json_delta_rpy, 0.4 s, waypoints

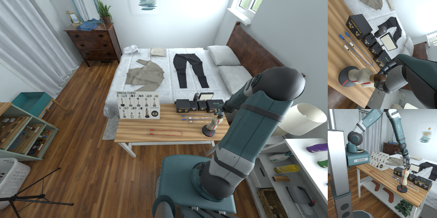R 516 -201 292, -17 -29 -94, 98 7 -20, 18, tips 16 30 124, 21 63 125, 4 62 125. Base. Head 7 55. Camera 12 181 1019, 58 7 -81, 12 -99 0

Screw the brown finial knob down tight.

{"arm": {"position": {"x": 0.1, "y": -0.4, "z": -1.6}, "rotation": {"roll": 4.3, "pitch": 0.2, "yaw": -8.1}, "grip": 0.03, "thumb": {"thumb_x": 0.9, "thumb_y": 18.7, "thumb_z": -5.9}, "index": {"index_x": -0.9, "index_y": -11.4, "index_z": -4.1}, "middle": {"middle_x": 0.0, "middle_y": -6.4, "middle_z": -3.0}}}
